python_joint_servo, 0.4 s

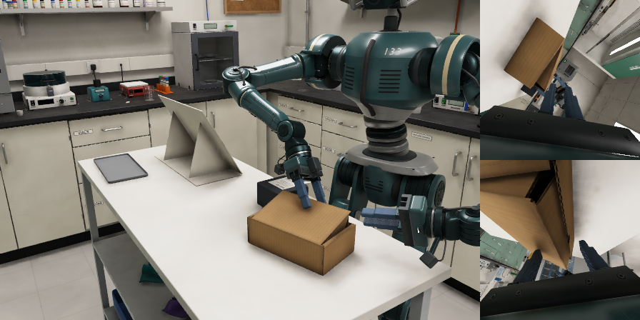R joints 82 27 -109 106 -122 33 -6, 437 46 101, 25 59 -77, -93 -7 -35, 73. L joints 17 52 -31 85 -38 60 -166, 464 214 129, 26 -96 -14, 40 -2 92, 18. Torso joints 486. Base. Camera 1242 634 555, -65 -69 -32, -73 69 -3
right.servo_j([1.430, 0.475, -1.902, 1.855, -2.130, 0.575, -0.111])
right.gripper.move(0.073)
left.servo_j([0.293, 0.916, -0.540, 1.481, -0.663, 1.043, -2.900])
left.gripper.move(0.018)
torso.move(0.486)
base.move(0.000, 0.000, 0.000)

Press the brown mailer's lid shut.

right.servo_j([1.468, 0.428, -1.964, 1.756, -1.772, 0.530, -0.313])
right.gripper.move(0.072)
left.servo_j([0.295, 0.913, -0.542, 1.478, -0.663, 1.043, -2.902])
